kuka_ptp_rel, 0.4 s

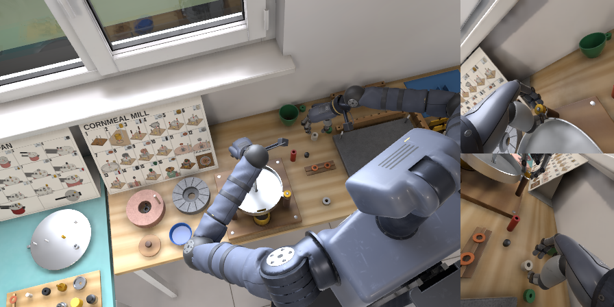R joints 53 52 -77 93 79 -39 -21, 531 -199 59, 0 0 -100, 58 82 0, 35, tips 15 22 124, 24 72 125, 6 72 125, -10 40 66, -21 39 60. L joints 41 30 -59 110 19 -85 59, 527 92 121, 0 0 -100, -100 4 0, 16, tips 16 -32 123, 24 -62 125, 6 -63 125, -10 -40 62, -21 -39 56. Torso joints 750. Base. Camera -46 341 1307, 46 -15 -88, -47 -88 -9

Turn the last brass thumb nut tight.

R: PTP_REL {A1 0.04, A2 0.12, A3 0.05, A4 0.13, A5 0.07, A6 -0.06, A7 -0.01}
R: GRIP(35.3)
L: PTP_REL {A1 7.89, A2 8.99, A3 -4.88, A4 -6.45, A5 33.79, A6 24.64, A7 -46.99}
L: GRIP(0.3)
L: SET_thumb({thumb_x 0.4, thumb_y -3.5, thumb_z -2.5})
L: SET_index({index_x -0.4, index_y 2.8, index_z -1.1})
L: SET_middle({middle_x 0.1, middle_y 2.3, middle_z -1.4})
L: SET_ring({ring_x 0.1, ring_y 0.1, ring_z -1.7})
L: SET_little({little_x -0.3, little_y -0.1, little_z -2.5})
SET_torso({t1 -0.9})
